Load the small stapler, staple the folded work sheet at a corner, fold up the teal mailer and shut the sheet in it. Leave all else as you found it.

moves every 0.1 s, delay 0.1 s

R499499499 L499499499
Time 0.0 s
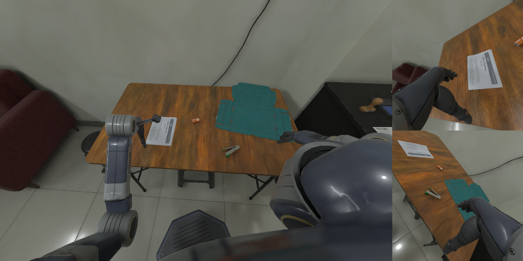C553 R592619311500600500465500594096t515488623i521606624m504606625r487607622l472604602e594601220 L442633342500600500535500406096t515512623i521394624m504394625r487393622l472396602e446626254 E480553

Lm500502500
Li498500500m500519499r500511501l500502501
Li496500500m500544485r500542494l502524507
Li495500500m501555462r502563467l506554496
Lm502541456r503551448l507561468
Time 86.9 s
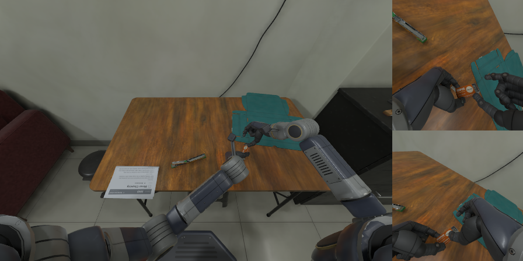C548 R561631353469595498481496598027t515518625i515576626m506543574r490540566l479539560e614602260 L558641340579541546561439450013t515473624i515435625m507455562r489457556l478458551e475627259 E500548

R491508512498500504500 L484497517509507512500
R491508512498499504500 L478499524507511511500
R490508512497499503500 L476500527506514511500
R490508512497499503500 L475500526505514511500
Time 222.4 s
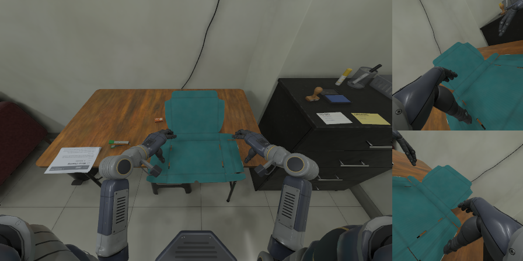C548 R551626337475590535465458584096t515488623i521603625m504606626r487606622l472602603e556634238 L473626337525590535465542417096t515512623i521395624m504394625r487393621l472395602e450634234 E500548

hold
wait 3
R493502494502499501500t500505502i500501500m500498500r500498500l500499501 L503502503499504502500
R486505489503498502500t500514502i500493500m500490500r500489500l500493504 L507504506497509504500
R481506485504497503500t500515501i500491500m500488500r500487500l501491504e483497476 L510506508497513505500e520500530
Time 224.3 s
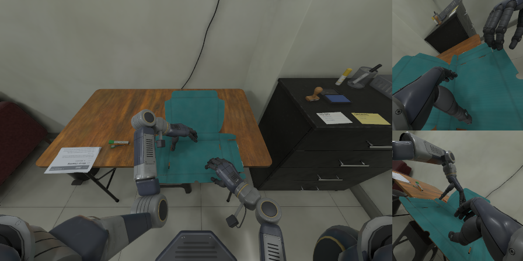C548 R515638312451573548463433564037t515518624i521569625m504571625r487571621l472573609e538617197 L491638351510600500406509467096t515512623i521395624m504394625r487393621l472395602e468621279 E500548

R483519489503497502500t501509499i500497499m500499500 L509526510498511504500
R489521495502498502500t500502500i501500500 L505528508499506502500
R495522500t500501500i500502500m500500501 L501525505
R499523503m500501500 L500518502
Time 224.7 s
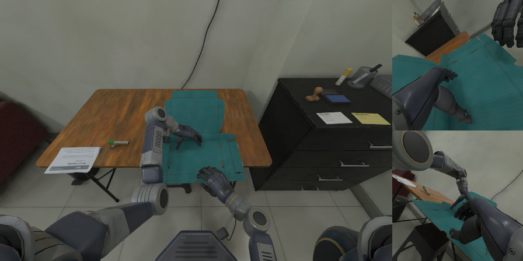C548 R508645309447569549463429560029t516525624i521567625m504570625r487571621l472573609e538616195 L494648355504600495402503480096t515512623i521395624m504394625r487393621l472395602e467619283 E500548

R500523503 L500513500
R500521503 L500511500
R500517502 L500510499
R500510501 L500512499
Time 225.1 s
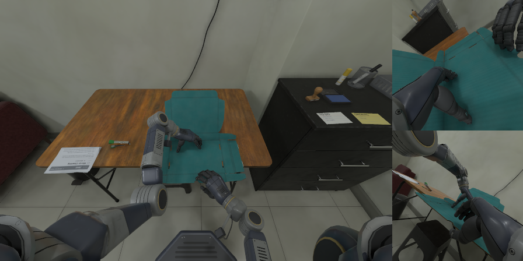C548 R508657311447569549464429560032t515523624i521570625m504571625r487571621l472573609e539619200 L494655356505600496402504480096t515513623i521395624m505394625r487393621l472395602e467620283 E500548

L499516499
R500500501500500500500 L498516498t499497501m499498501
L498516498m498498501
Lt499495502m498497502
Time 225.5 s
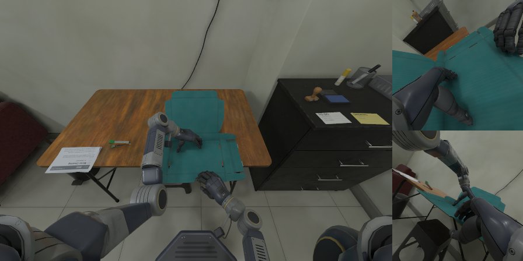C548 R508658312447569549463429560032t515523624i521570625m504571625r487571621l472573609e539620201 L494655358505600497402504480096t516515622i521395624m506395624r487393621l472395602e466620284 E500548

Lm497497502
Lt498494502
hold
R501501502 Lt498494502m496496501
R501501503
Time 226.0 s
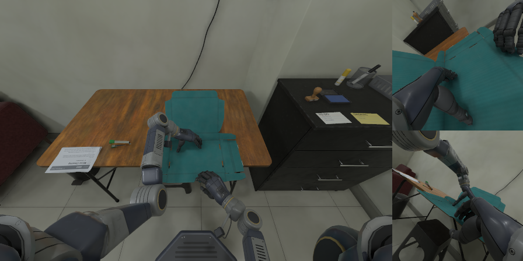C548 R508658312447569549463429560032t515523624i521570625m504571625r487571621l472573609e539620201 L494655358506600498402505480096t516514622i521395624m505395625r487393621l472395602e467620284 E500548

Lt498493502
Lm496496500
Lt498493502m496496500
hold
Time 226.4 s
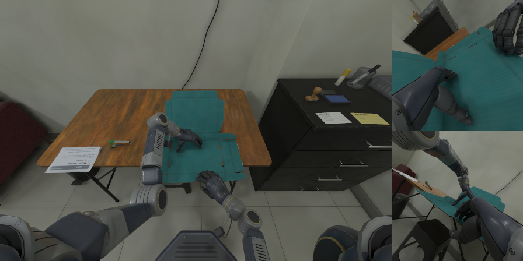C548 R508658312447569549463429560032t515523624i521570625m504571625r487571621l472573609e539620202 L494655358505600498402505480096t516514622i521395624m504393625r487393621l472395602e467620284 E500548

R499500506 Lt497492502
R497500514 Lm498500501
R497498517 Lt497491503m499501501
R497494514 Lm500501501
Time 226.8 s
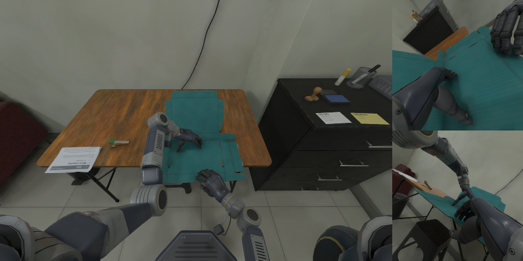C548 R508658315447569549464429560032t515523624i521570625m504571625r487571621l472573609e540622204 L494655358505600498402504479096t516514622i521395624m502391625r487393621l472395602e467620284 E500548

R498489510498500498500 Lt497490503m500502501
R498485506495499496500
R498483506493499495500 Lt496489503m500503501
R498483509493499494500 Lm501504501
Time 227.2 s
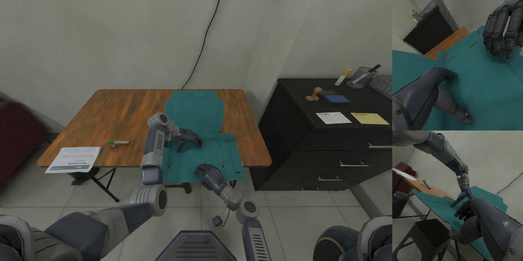C548 R507654318449572546461432562036t515519625i521570625m504571625r487571621l472573609e542623206 L494655358505600498402504479096t516514622i521395624m503391625r487393621l472395602e467620284 E500548

R498483511493499494500t499508499
R499485514492499494500t499512499 Lt496488503m501505501
R499488517492499494500t499515498 L498518496
R498491520493499494500t499518498 Lt496488503m502506502
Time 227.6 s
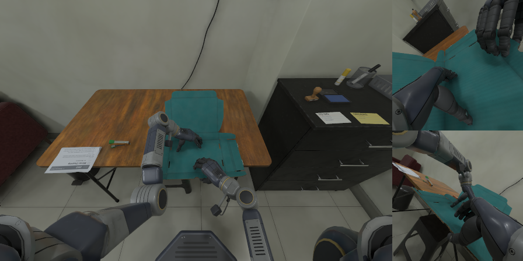C548 R506648322455582535453445569043t516513625i521570625m504571625r487571621l472573609e546628214 L494655358504600497402503478096t516514622i521395624m502390624r487393621l472395602e466620284 E500548

R498495521494499494500t499519498 Lt496487503
R499498520496499495500t498521497 Lm503508503
R500501519497500497500t498523496 Lm504509503
R499504519498500498500t497524496
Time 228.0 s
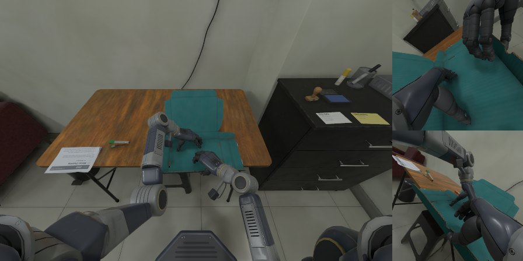C548 R505647329461588528449455573041t517515625i521570625m504571625r487571621l472573609e551632225 L494655358504600498402504478096t512513622i521395624m502390625r487393621l472395602e466620283 E500548

R499507518499500498500t497524495 Lt501488503m504510502
R499509515499499499500t496524495 Lt502487504
R499510512t495524495 Lt504487504m504510502
Rt495524495 Lt505487504
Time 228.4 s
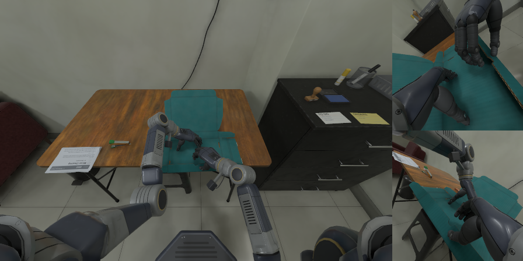C548 R506648334463590524447458574035t518521625i521570625m504571625r487571621l472573609e554634232 L494655358505600498402504479096t510513622i521395624m504393625r487393621l472395602e466620284 E500548

Rt494520495 Lt507487504
R499505506501500500500t493518495 Lt509488504
Lt510488504
R499506506t492515496 Lt511488504m501507502
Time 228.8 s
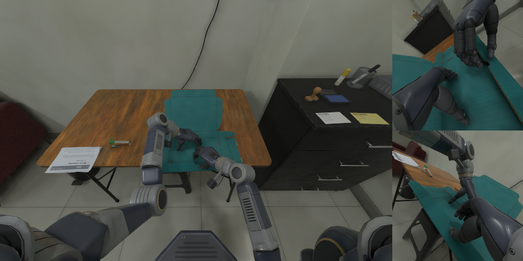C548 R505648335463590524447459574028t518527624i521570625m504571625r487571621l472573609e554634232 L494655359505600499402504479096t509512622i521395624m506395625r487393621l472395602e466620284 E500548

R499503502t491507497i500507500m500507500r500507500l500507500 Lt512488504
R500498495503500501500t490495499i500516500m500515500r500515500l500515500 Lt512488504m500506502
R501492488504501502500t490480501i500523500m500517501r500518501l501518499 Lt513487504
R502488481503501502500t491468502i500525500m500521501r500520500l500519495 Lt513487504
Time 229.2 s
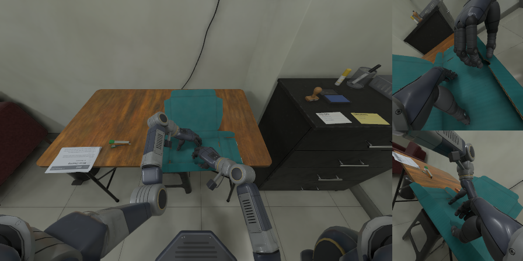C548 R505647332462589526448456573038t513528623i521581626m504581625r487581622l472584610e552633227 L494655358505600498402505480096t511512623i521395624m507395625r487393621l472395602e467620283 E500548

R503482480503500502500t493464498m500521500r500520500l501513495 Lt513487504m498505502
R504472484503500502500t504473497m500517499l499511495 Lt513488503
R509472490501502501500t509486498i500505499m500509499r500508499l499507497 Lt514488503
R518483497500503500500t509496500r500504499 Lm497505502
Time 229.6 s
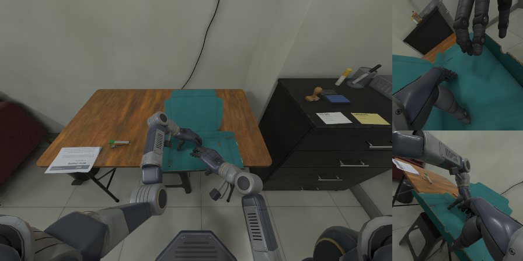C548 R507636324460586531450451572096t508489622i521602625m504605625r487603622l472602604e549631220 L494655358505600499402504481096t512512623i521395624m506395625r487393621l472395602e467619284 E500548

R525494502499504499500l500502499 Lt514487503
R526500503499505499500r500502500 Lt515487503m496504502
R526501504499505498500
R526501504499505498500
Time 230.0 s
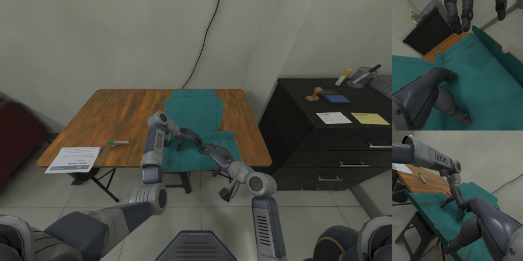C548 R516633325463587533454452575096t514488623i521604625m504606625r487606621l472604602e548630219 L494655358505600498402504481096t513513623i521395624m506395626r487393621l472395602e467619284 E500548

R526501505498505498500 Lt516487503m496503501
R526502504498504498500
R526501504499504498500
R526501504499505498500 Lm496503501
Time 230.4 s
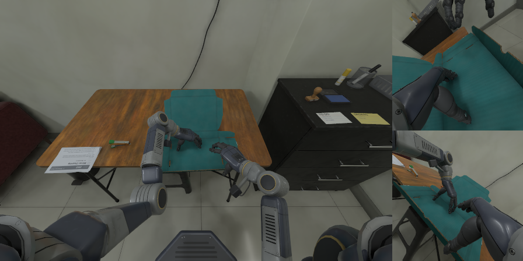C548 R530634326469589533459456580096t515488623i521604625m504606625r487607621l472605602e547631221 L494655358505600498402504482096t514512623i521395624m505395625r487393621l472395602e466619284 E500548

R525501504499505498500 Lt516487504
R525501504499505498500 Lt517487504m496502502
R526501505499505498500 Lm496502502
R525501505499505498500 Lm496502501
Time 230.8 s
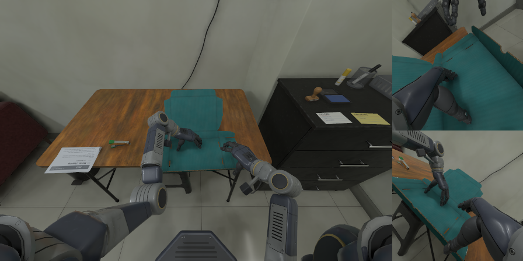C548 R540634328473590534464457583096t515488623i521604625m504606625r487607621l472605602e546631223 L494655358505600498402504482096t515512623i521395624m504395625r487393621l472395602e466619284 E500548

R520501503499504499500 Lm496502501
R510501501 Lm496502501
Lt515489503
Lm498502501
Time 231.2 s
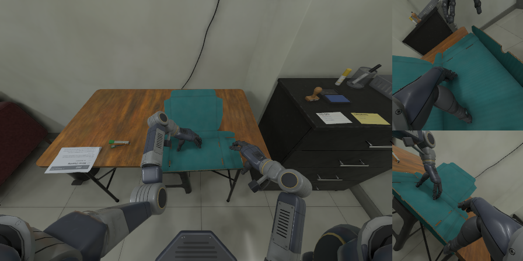C548 R548634329476591535467459585096t515488623i521604625m504606625r487607621l472605602e547632226 L494655358505600498402504481096t516511623i521395624m502394625r487393621l472395602e466619284 E500548

hold
Lm499502501
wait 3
Lt514490502m499501501
Lm500501501
hold
hold
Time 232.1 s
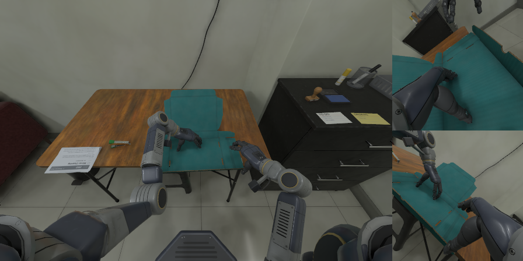C548 R548634329476591535467459585096t515488623i521604625m504606625r487607621l472605602e547632226 L494655358504600498402504481096t516512623i521395624m503394625r487393621l472395602e466619284 E500548

hold
Lt513490502m500501501
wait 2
Lt513490503
hold
Lt512490503
hold
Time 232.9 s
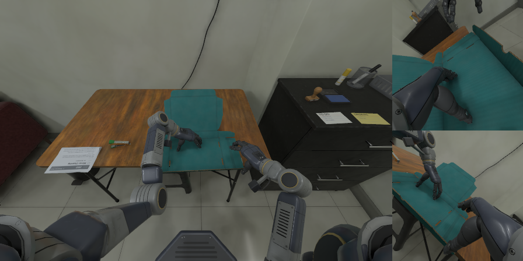C548 R548634329476591535467459585096t515488623i521604625m504606625r487607621l472605602e547632226 L494655358504600498402504481096t516512623i521395624m504394625r487393621l472395602e466619284 E500548

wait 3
Lt511491503
Lm500500502
hold
Lt510491502m501500502
hold
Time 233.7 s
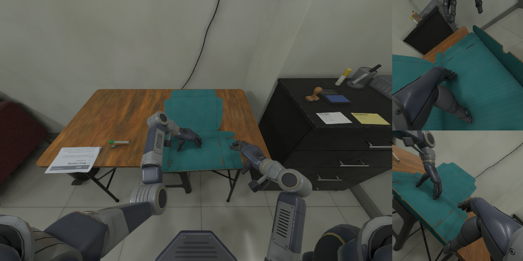C548 R548634329476591535467459585096t515488623i521604625m504606625r487607621l472605602e547632226 L494655358505600498402504480096t516512623i521395624m504394626r487393621l472395602e467619284 E500548

R500501500 Lm501500501
Lt510491502
hold
Lm500501500
hold
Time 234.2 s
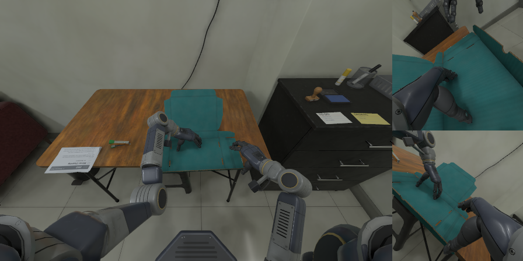C548 R548635329476591535467459585096t515488623i521604625m504606625r487607621l472605602e547632226 L494655358505600499402504480096t516512623i521395624m504394626r487393621l472395602e467619284 E500548

Lt509491503
Lm500500501
hold
Lm501500501
